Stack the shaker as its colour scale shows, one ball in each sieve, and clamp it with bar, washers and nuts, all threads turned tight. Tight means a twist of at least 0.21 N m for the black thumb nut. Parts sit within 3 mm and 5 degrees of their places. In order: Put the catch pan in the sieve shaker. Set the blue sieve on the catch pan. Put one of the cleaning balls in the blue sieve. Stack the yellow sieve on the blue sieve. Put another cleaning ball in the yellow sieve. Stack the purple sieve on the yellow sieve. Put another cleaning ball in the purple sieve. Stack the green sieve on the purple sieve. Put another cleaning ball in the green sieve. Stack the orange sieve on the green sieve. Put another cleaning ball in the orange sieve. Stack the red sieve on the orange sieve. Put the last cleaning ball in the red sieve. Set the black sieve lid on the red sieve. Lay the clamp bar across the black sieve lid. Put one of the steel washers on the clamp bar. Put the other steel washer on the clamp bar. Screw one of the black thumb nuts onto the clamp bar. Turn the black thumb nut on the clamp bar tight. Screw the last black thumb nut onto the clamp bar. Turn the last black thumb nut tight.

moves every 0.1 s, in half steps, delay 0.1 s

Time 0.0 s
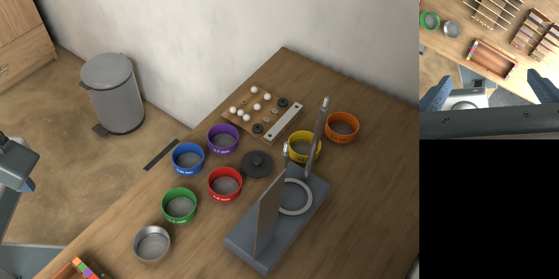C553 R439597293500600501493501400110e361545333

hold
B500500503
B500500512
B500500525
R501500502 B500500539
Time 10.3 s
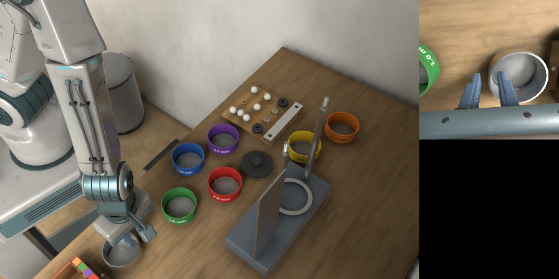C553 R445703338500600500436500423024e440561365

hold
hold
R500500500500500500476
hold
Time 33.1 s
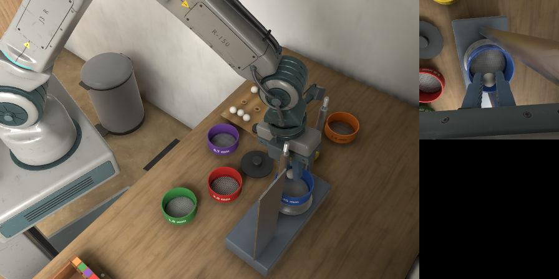C553 R529676359515598488575481437018e455568391

R508544497
R505532496
R503522498
hold
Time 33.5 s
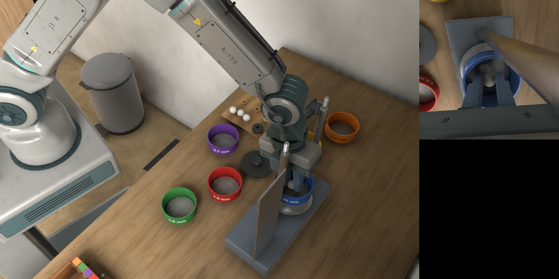C553 R531684358515598488575481437018e459571390

hold
hold
R500500500
R500500500500500500510
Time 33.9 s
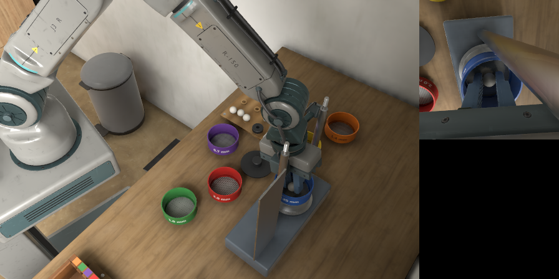C553 R531685358515598488575480437018e459571390

R500500500500500500507
hold
hold
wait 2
R497480502
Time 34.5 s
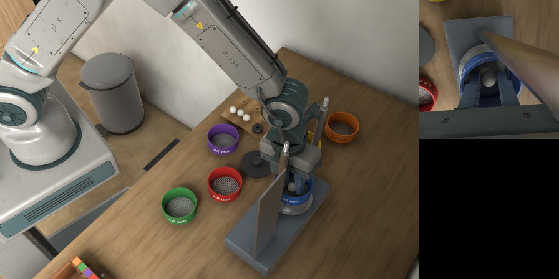C553 R531685358515598488575480437025e459572390

R492460506
R484442512
R474440522
R459458542
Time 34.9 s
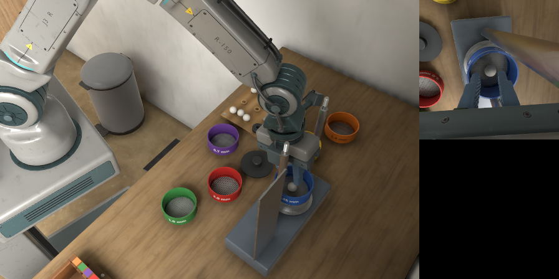C553 R528675360515598488575480437025e452565392

R448484560501500502500
R469506574504500505500
R502518584507500510500
R532528591509500511500
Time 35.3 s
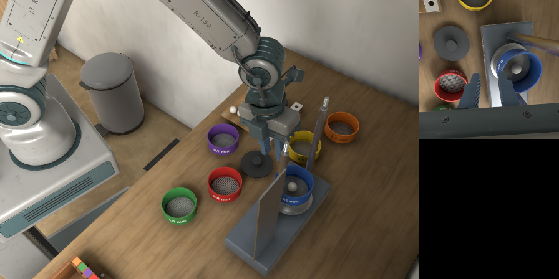C553 R522674375512599490576484437025e448562398

R548532592509500511500
R554534592509500511500e554552537
R552538591509500511500e552558535
R544546577509500508500e551558527
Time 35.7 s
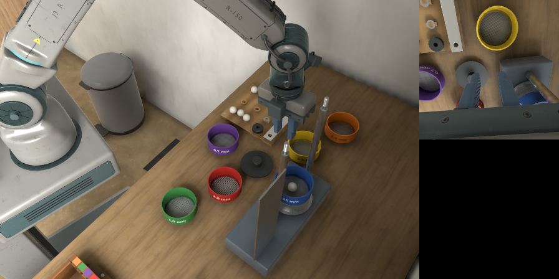C553 R532681395504600496577494436025e458573405

R532552558508500507500
R520548533506500505500
R508538514
R502524503
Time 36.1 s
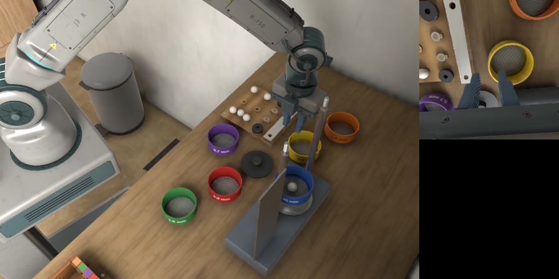C553 R537691403500600500577500436025e465582408

R500512500
hold
hold
R500500500
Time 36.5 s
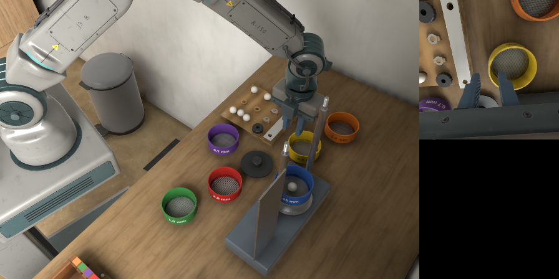C553 R537693403500600500577500436025e466582408

hold
R500504500
R499516498
R499530498
R500540500
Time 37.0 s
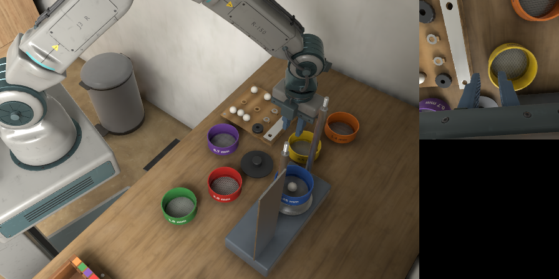C553 R537695403500600500577500436025e467584408

R500542500
R500536500
R500524500
hold
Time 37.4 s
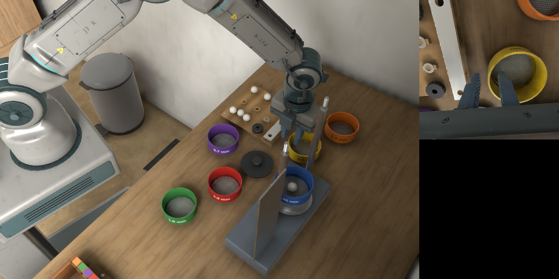C553 R537703403500600500577500436025e470588408

R500502500
R500500500500500500475
hold
hold
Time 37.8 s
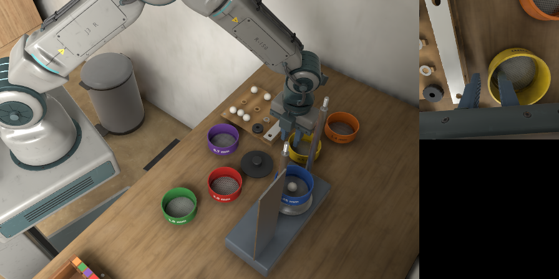C553 R537704403500600500577500436003e470588408

hold
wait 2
R500480500
R500456500
R496426498
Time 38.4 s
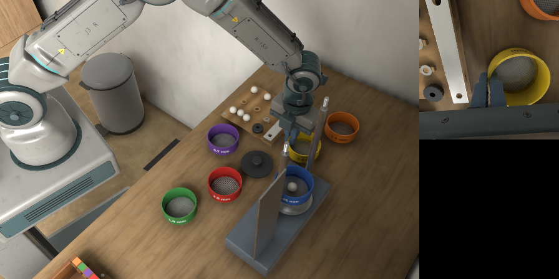C553 R537701403500600500577500436003e469586407

R490408493
R472404484
R454414470
R437436455
